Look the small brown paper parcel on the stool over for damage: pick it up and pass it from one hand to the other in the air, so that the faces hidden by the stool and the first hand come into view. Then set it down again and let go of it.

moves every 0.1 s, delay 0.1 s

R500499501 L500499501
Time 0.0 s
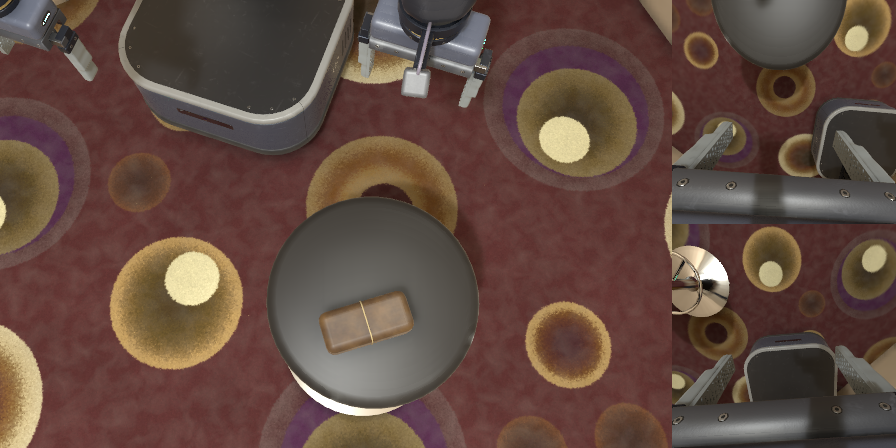C574 R408673357500600500405500532110e388562413 L525661342500600500405500532110e517555405

R500501501 L499501501
R499506501e500507499 L499505501e500506499
R499512501e499513500 L500511501e500513500
R499517501e500519500 L500517501e500519500
R500521501e500521499 L499521501e500521499
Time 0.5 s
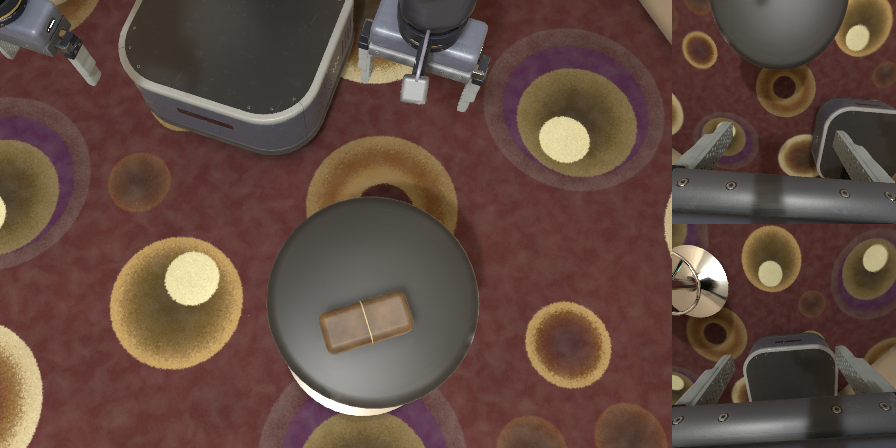C574 R408678357500600500405500532110e388567412 L525666342500600500405500532110e517560404

R500525501e501523497 L499525501e501522497
R499523501e501522498 L500523501e500521498
R499520501e500520500 L500519501e500520500
R500518501e500520500 L499517501e500520500
R500520501e500521500 L499519501e500521500
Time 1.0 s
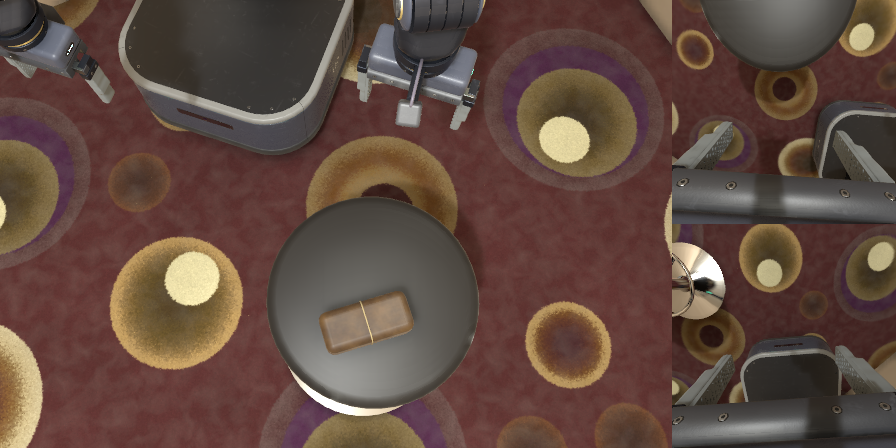C574 R408690357500600500405500532110e389578412 L525678342500600500405500532110e517571404

R500520500e500522500 L499520501e500521500
R500520501e500521500 L500520501e500521500
R499520501e500521500 L500519501e500521500
R499521501e500522499 L500521501e500522499
R500520501e499521500 L499520501e500521500
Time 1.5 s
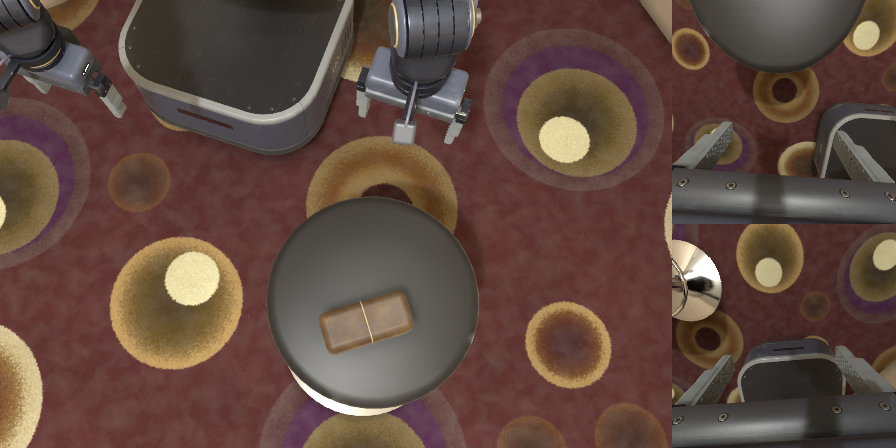C574 R408702357500600500405500532110e389590412 L525690342500600500405500532110e517583404

R500521501e500522499 L499521501e500522499
R499519501e500521500 L500518501e500521500
R500519500e500521500 L500519501e500521500
R500518500e500521501 L499518501e500521501
R500515501e499519503 L499514501e499520503
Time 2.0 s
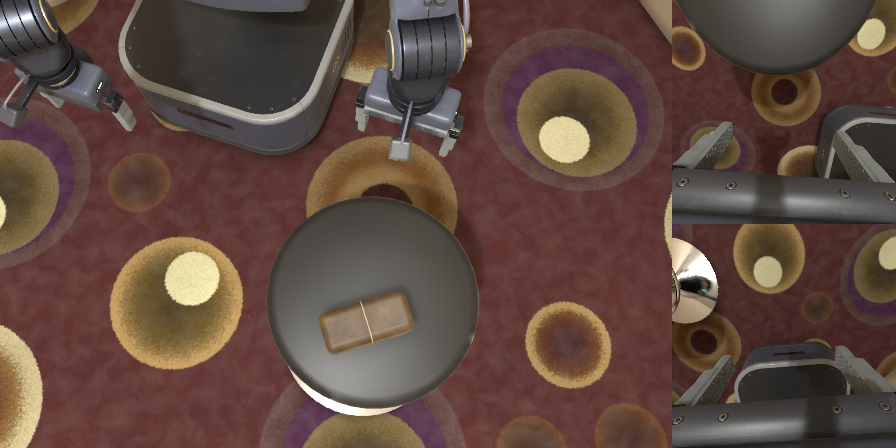C574 R408713357500600500405500532110e389601412 L525701342500600500405500532110e517594404

R499508501e499512503 L500507501e499513502
L500502500
hold
hold
hold
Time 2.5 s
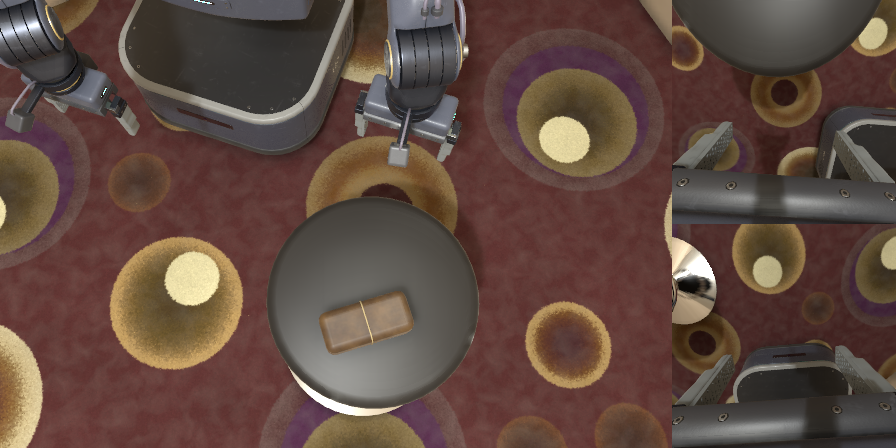C574 R408715357500600500405500532110e388604413 L525703342500600500405500532110e517597404

R500500501
R501499500499499499500 L500500499499501500500
R503497498497497498500 L500500492498504502500
R505494495495493496500 L501501481496508504500
R509491491491488494500 L503502467493513506500
R513487488488483492500 L504503456490518509500
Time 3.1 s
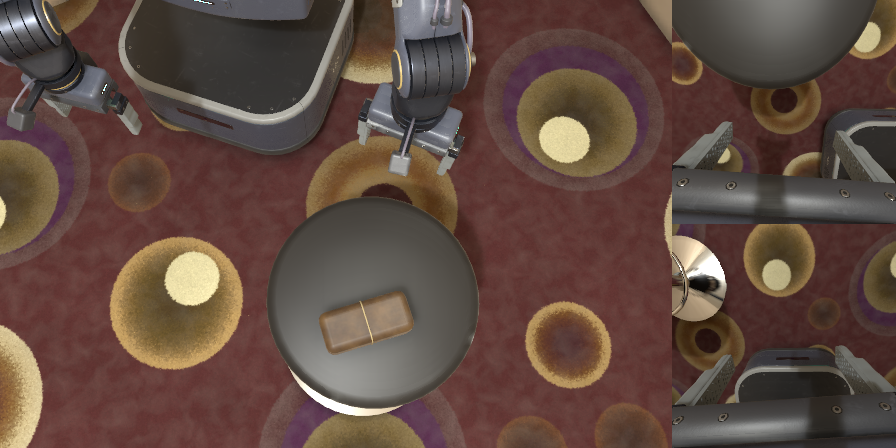C574 R410713355506600493403508522110e385603415 L526704334494600494410497543110e519600400

R516485486486481490500 L504503450489521510500
R516484486485481489500 L503503449489522510500
R516483486485480489500 L503503447488522511500
R517483486485480489500 L504503447488522511500
R517483487486480489500 L504502448488521510500
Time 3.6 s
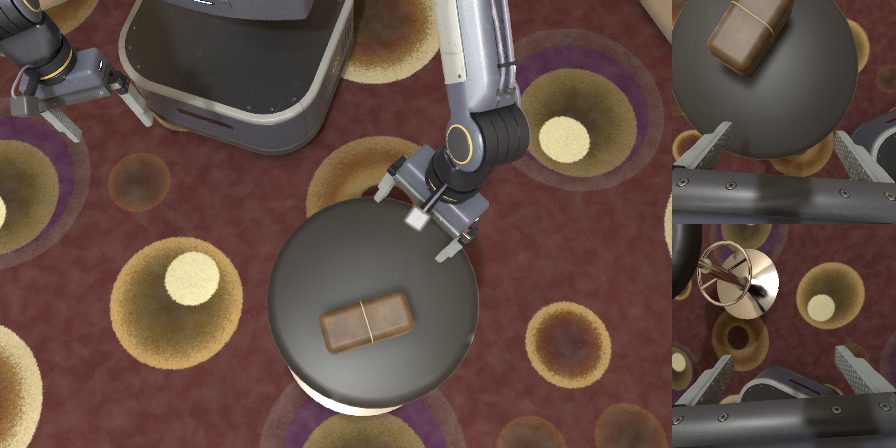C574 R420704347531591473406527481110e371603418 L528706305469594482436494576110e530617385

R516483488486481489500 L503502452489520510500
R515484488486482490500 L502501459490518509500
R513486490488484491500 L502501470492513506500
R509489494491488494500 L501500483495507503500
R505493497495494496500 L500499494498503501500
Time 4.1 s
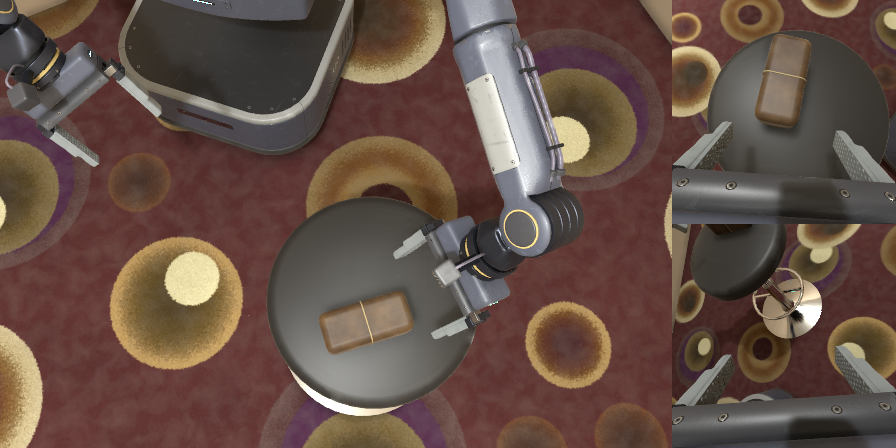C574 R427697341555577468422533447110e355612415 L530707286452585480460499592110e534640371

R502497499498497498500
L500499500
hold
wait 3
R500499502 L500498502
L499497502
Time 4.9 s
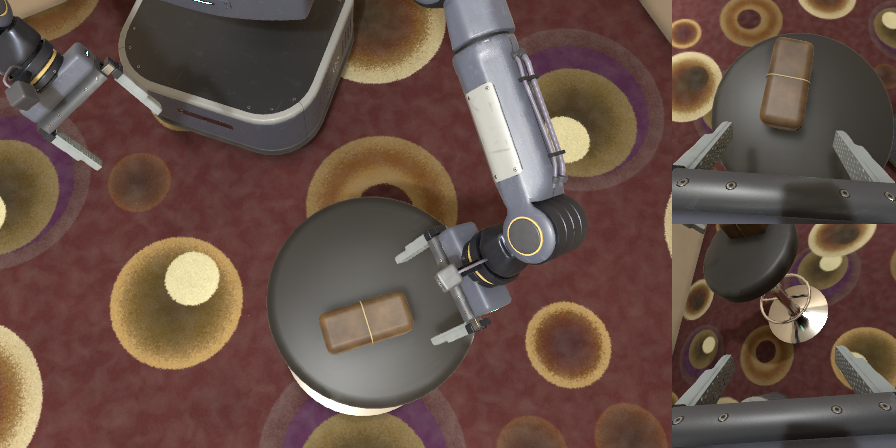C574 R428696341557576468424533444110e354613415 L530707285451585480461500592110e534641370

R499499502
R499499501
hold
hold
L497502500
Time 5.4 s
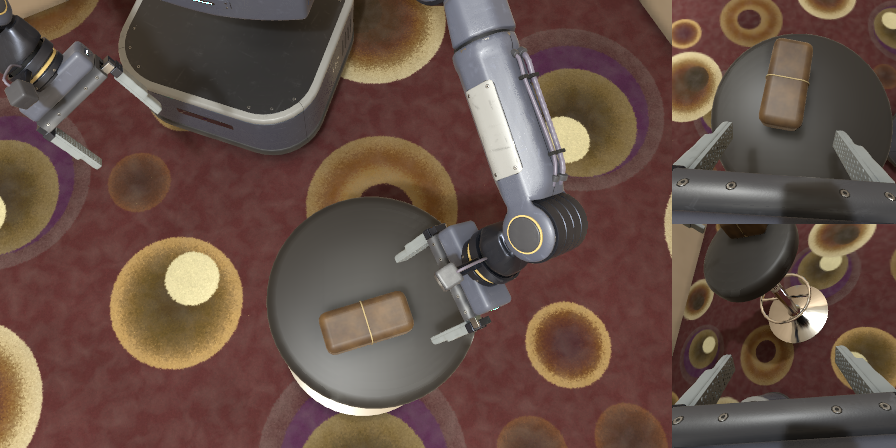C574 R428696341557576468424533444110e354613415 L530707286451585480461500592110e534640370

L494506499
L488513497
L482520495499500500460
L479523494499499500460
L478523495500499500460
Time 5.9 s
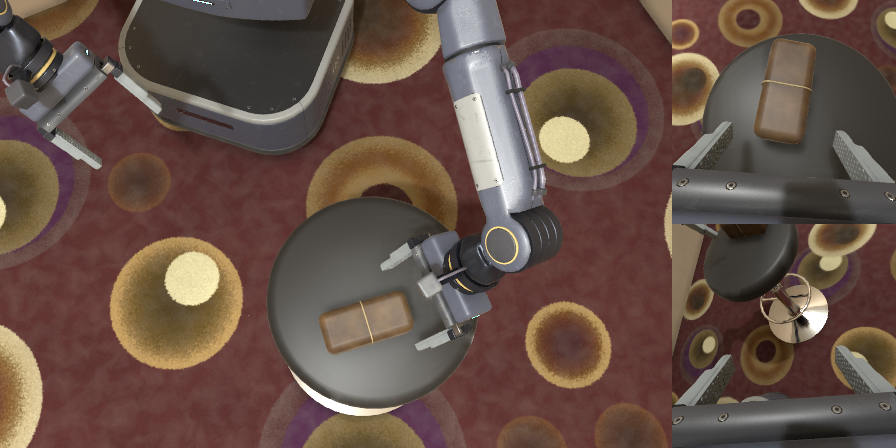C574 R428696341557576468424533444110e354613415 L523715283451585479461500592110e532642368

L483518496
L489512497500500500460
L494504499499500500472
hold
hold
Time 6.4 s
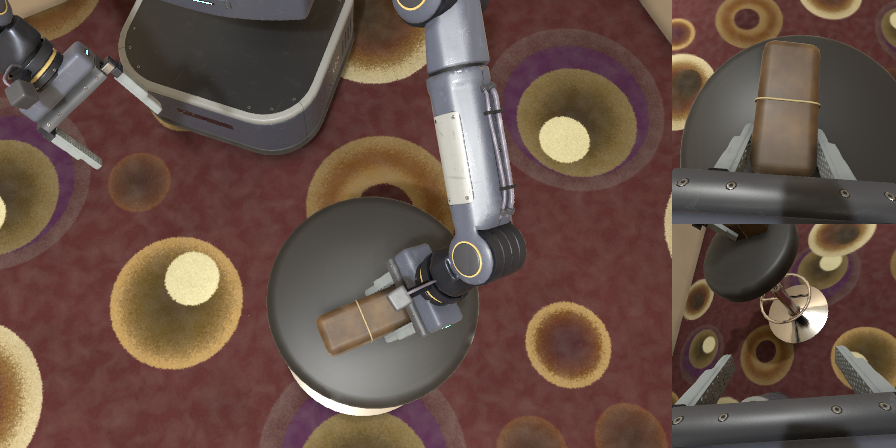C574 R428696341557576468424533444110e354613415 L517721282451585479460500592060e531645366

R502497500498498499500 L500494501
R504494498496495497500 L500488501500500500494
R507490495493491495500 L498477501500500501500
R511486493490487493500 L496469504499501502500
R513484492489485492500 L489466514498503507500
